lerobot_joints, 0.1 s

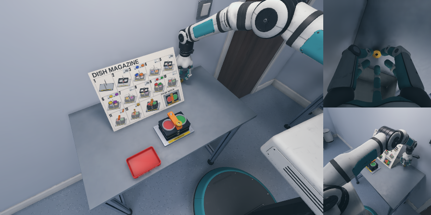R joints -10 75 51 0 54 -150, 754 121 51, 0 0 -100, -94 34 0, 40, tips 0 -28 146, 26 -8 147, 16 23 146, -16 23 146, -26 -8 147. Torso joints 805. Base. Camera 105 537 687, 57 -24 -78, -39 -92 0
{"j1.pos": -9.8, "j2.pos": 74.6, "j3.pos": 51.1, "j4.pos": 0.0, "j5.pos": 54.1, "j6.pos": -150.2, "grip.pos": 25, "thumb_x.pos": 0.0, "thumb_y.pos": -28.3, "thumb_z.pos": 146.5, "index_x.pos": 26.4, "index_y.pos": -8.4, "index_z.pos": 146.6, "middle_x.pos": 16.5, "middle_y.pos": 22.6, "middle_z.pos": 146.5, "ring_x.pos": -16.4, "ring_y.pos": 22.5, "ring_z.pos": 146.4, "little_x.pos": -26.2, "little_y.pos": -8.4, "little_z.pos": 146.6, "t1.pos": 805.0, "forward.pos": 0.0, "left.pos": 0.0, "turn_left.pos": 0.0}

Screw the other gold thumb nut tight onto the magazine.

{"j1.pos": -10.0, "j2.pos": 76.6, "j3.pos": 49.3, "j4.pos": 0.0, "j5.pos": 54.0, "j6.pos": -149.5, "grip.pos": 26, "thumb_x.pos": 0.0, "thumb_y.pos": -28.6, "thumb_z.pos": 146.5, "index_x.pos": 26.8, "index_y.pos": -8.4, "index_z.pos": 146.8, "middle_x.pos": 16.8, "middle_y.pos": 22.8, "middle_z.pos": 146.6, "ring_x.pos": -16.7, "ring_y.pos": 22.8, "ring_z.pos": 146.5, "little_x.pos": -26.6, "little_y.pos": -8.4, "little_z.pos": 146.8, "t1.pos": 804.9, "forward.pos": -0.1, "left.pos": -0.1, "turn_left.pos": 0.0}
